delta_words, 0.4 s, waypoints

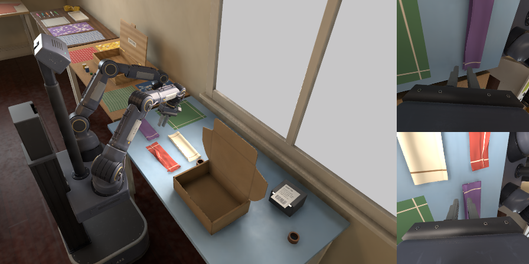R -179 1011 1306, -41 87 -28, -72 -50 -49, 20. L -284 1013 1461, -41 87 -28, -72 -50 -49, 20. Base. Camera 1070, 2 63 78, 100 -3 0

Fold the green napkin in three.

R right 34 down 6 away 27 tipaway 5 ccw 1 tipright 8 open 18 L right 31 down 5 away 25 tipaway 5 ccw 1 tipright 7 open 17 B500500500
